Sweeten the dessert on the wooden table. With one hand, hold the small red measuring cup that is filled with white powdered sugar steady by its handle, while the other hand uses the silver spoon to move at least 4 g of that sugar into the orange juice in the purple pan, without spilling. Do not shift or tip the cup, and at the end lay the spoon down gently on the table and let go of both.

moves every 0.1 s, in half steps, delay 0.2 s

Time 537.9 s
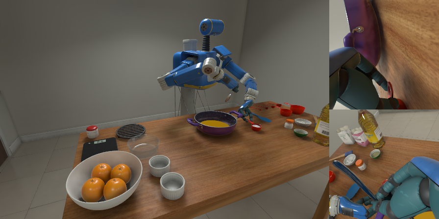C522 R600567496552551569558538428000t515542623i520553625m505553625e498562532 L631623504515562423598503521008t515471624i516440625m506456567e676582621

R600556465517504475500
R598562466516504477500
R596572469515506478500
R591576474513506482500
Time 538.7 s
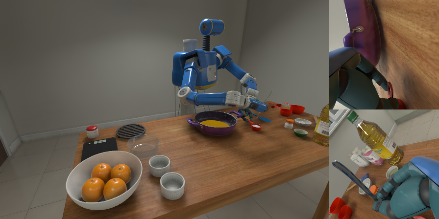C522 R637590482566517573566534433000t515542623i520553625m505553625e532585524 L631623504515562423598503521008t515471624i516440625m506456567e676582621

hold
Lt501494499i500503500m500499499
hold
hold
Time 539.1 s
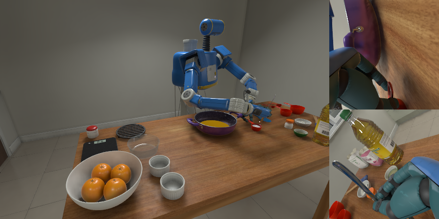C522 R641594481567514573566533433000t515542623i520553625m505553625e538589525 L631623504515562423598503521008t515471624i516439625m506456567e676582621

R495514504503498495500
R492532507506496490500 Lt501497499i501506498
R494544506
R498542503503500499500
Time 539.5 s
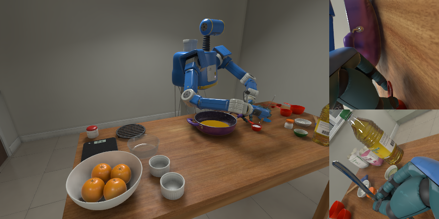C522 R640596481567512573567533434000t515542623i520553625m505553625e538590526 L631623504515562423598503521007t515469624i515438626m506455566e676582621

R502538501505502507500 Lt500495499i500504499
R502536501508502514500
R505524499513506521500
R505516496517510526500
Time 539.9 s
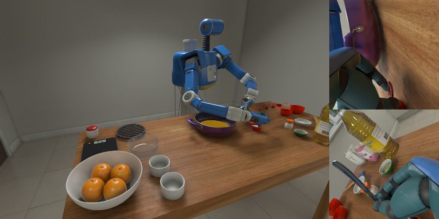C522 R640605481567510574567536435000t515542623i520553625m505553625e540593528 L631623504515562423598503521008t516470624i515439625m506455566e676582621

R506508494520512530500
R506510494520512530500
R506510494521512528500e500472479
R504510493522514526500
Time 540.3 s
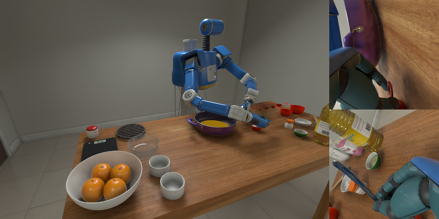C522 R641609480569513571555554437000t515542623i520553625m505553625e540590526 L631623504515562423598503521008t515470624i515439625m506455566e676582621

R503508490522516526500
R502508492520516525500
R502508492521518524500
R500508491522518522500
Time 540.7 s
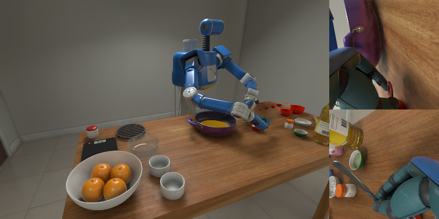C522 R642612478573515566538572442000t515542623i520553625m505553625e540585522 L631623504515562423598503521008t515470624i515439625m506455566e676582621

R499506490522520522500
R499504490522520522500
R499502490523520520500
R497502489526520519500
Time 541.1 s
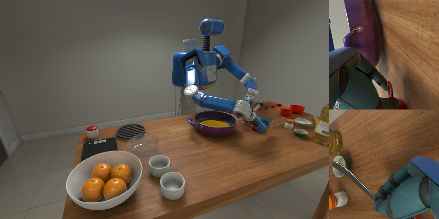C522 R642614475579517559519584450000t515542623i520553625m505553625e540582520 L631623504515562423598503521008t515470624i515439625m506455566e676582621

R497500489527520518500
R496500491527518518500
R493502492527518518500
R493502492528518516500
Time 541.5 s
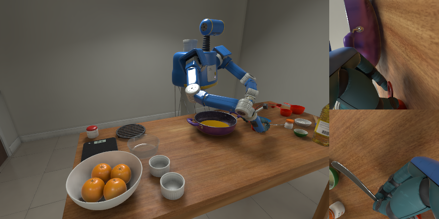C522 R642615472584517551502594465000t515542623i520553625m505553625e542579518 L631623504515562423598503521008t515470624i515439625m506455566e676582621

R492502493528518516500
R493502496529518514500
R492502498529516514500t503526488m500490495
R490500497530516512500
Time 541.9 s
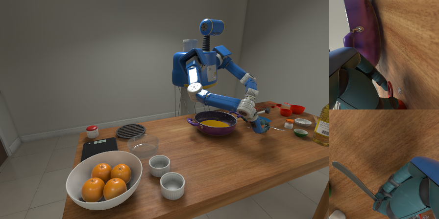C522 R641616470588517544489598484000t515542623i520553625m505553625e545577517 L631623504515562423598503521008t515470624i515439625m506455566e676582621

R490500497530516512500
R490496501531516511500
R491480504529516510500
R488462505527514509500
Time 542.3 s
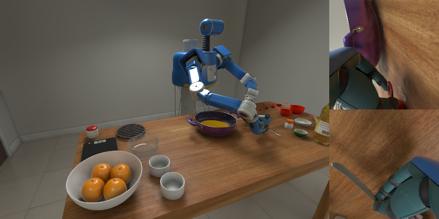C522 R639617468591517537480598506000t515541624i520553625m504553625e548576516 L631623504515562423598503521008t515470624i515439625m506455566e676582621

R481438505519510506500
R471424506511506504500e467470490
R454420508504504500500e447472493
R438428508e434472499
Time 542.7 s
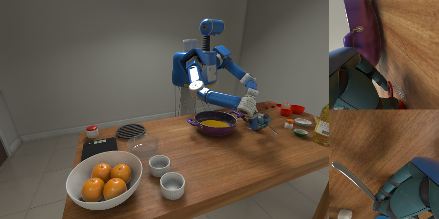C522 R636609468594516532476594523000t515541624i520553625m504553625e548573515 L631623504515562423598503521008t515470624i515439625m506455566e676582621

R420448512
R409470515498498499500
R402486515
R402492515498498499500
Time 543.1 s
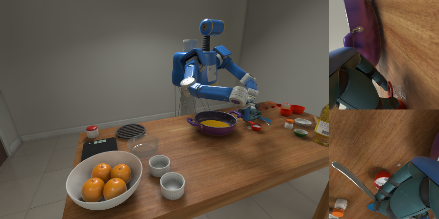C522 R624598470594515530477594525000t515541624i520553625m504553625e534568515 L631623504515562423598503521008t515470624i515439625m506455566e676582621

R402494515498500499500
R401494517497500498500
R399494516
R399494516497498501500
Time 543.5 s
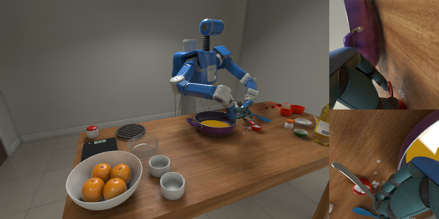C522 R604597473594515530477594523000t515541624i520553625m504553625e518565520 L631623504515562423598503521008t515470624i515439625m506455566e676582621

R402494515497498501500
R408494516
R418494515498500499500
R436494512
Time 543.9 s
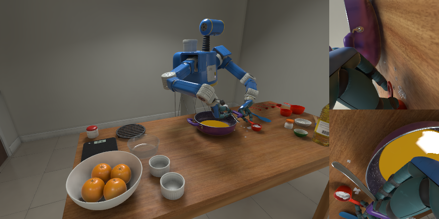C522 R585596475594516530477595521000t515541624i520553625m504553625e504560527 L631623504515562423598503521008t515470624i515439625m506455566e676582621

R463496509
hold
hold
R501496503
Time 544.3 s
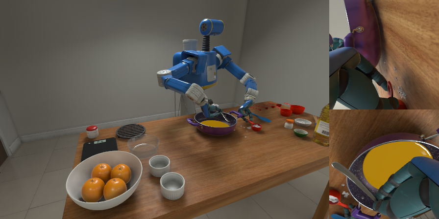C522 R574596477594516530477595521000t515541624i520553625m504553625e496557532 L631623504515562423598503521008t515470624i515439625m506455566e676582621

hold
hold
R500492500484500496500
R502486497470500492500
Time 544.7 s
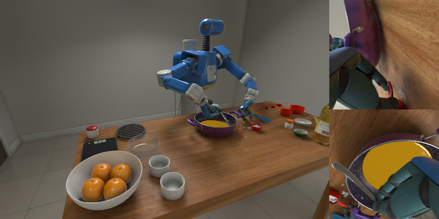C522 R574596477594516530477595521000t515541624i520553625m504553625e496557532 L631623504515562423598503521008t515470624i515439625m506455566e676582621

R501484498459500491500
R500482500459500491500
R499484502459500491500
R499482502459500491500
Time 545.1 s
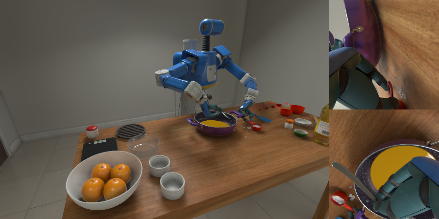C522 R574594476595517527482598501000t515541624i520553625m504553625e492557536 L631623504515562423598503521008t515470624i515439625m506455566e676582621

R500486504459500491500
R499486506459500491500e474516538
R499488511462500490500
R498488512462500490500
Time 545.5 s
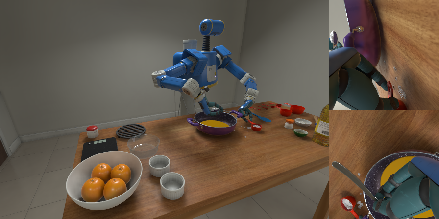C522 R574592476596518522488596474000t515541624i520553625m504553625e487560543 L631623504515562423598503521008t515470624i515439625m506455566e676582621

R499492511460500489500
R497496510459500491500
R498498512459500491500
R497498514459500491500
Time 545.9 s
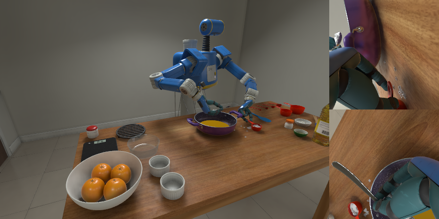C522 R574591477597517518494586450000t515541624i520553625m504553625e483564551 L631623504515562423598503521008t515470624i515439625m506455566e676582621

R496500516459500491500
R497502517459500491500
R498502520462500490500
R496502523460500489500
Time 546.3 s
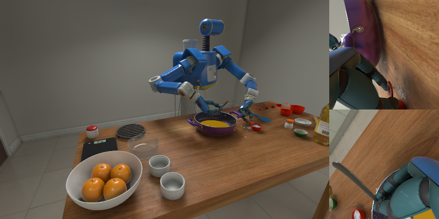C522 R573591479598516513498569428000t515541624i520553625m504553625e481573560 L631623504515562423598503521008t515470624i515439625m506455566e676582621

R494500527460500489500
R493498528459500491500
R493498528461500492500
R496496528464500491500
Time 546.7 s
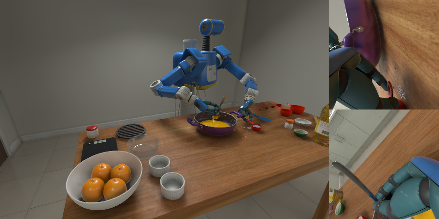C522 R572592483599512509502547412000t515541624i520553625m504553625e482583571 L631623504515562423598503521008t515470624i515439625m506455566e676582621

R508480518476496493500
R523460508489492496500
R542444499498486499500
R560440495500480500500
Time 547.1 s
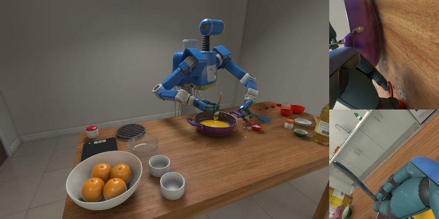C522 R573590487599510508505528404000t515541624i520553625m504553625e486593580 L631623504515562423598503521008t515470624i515439625m506455566e676582621

R582450494502474501500
R597468491502468501500
R608486488502466501500
R613494488502464501500
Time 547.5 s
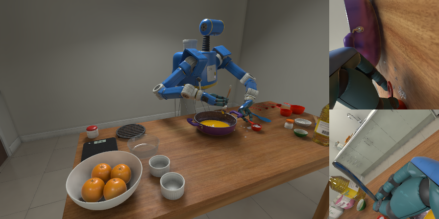C522 R586580486597509523519529406000t515541624i520553625m504553625e487590568 L631623504515562423598503521008t515470624i515439625m506455566e676582621

R614496489502464501500
R613496491499464502500
R613494491499464502500
R612496493502466501500
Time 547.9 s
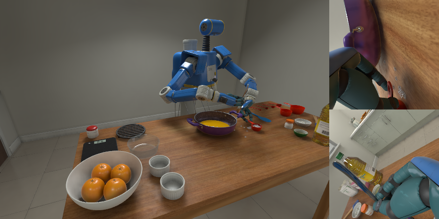C522 R607580484588509546542530414000t515541624i520553625m504553625e500590548 L631623504515562423598503521008t515470624i515439625m506455566e676582621

R612502493502466501500
R608514492502468501500
R584538495499474502500
R556558499499484502500
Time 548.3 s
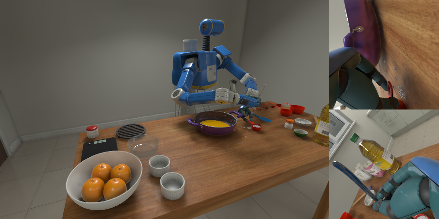C522 R629580482575509566561531427000t515541624i520553625m504553625e521590531 L631623504515562423598503521008t515470624i515439625m506455566e676582621

R529564502499492502500
R515552502500496500500
R506530501
hold
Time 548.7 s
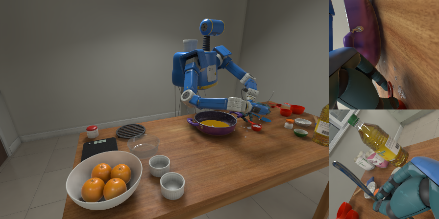C522 R639592482567509574568531434000t515541624i520553625m504553625e537591527 L631623504515562423598503521008t515470624i515439625m506455566e676582621

hold
hold
hold
hold
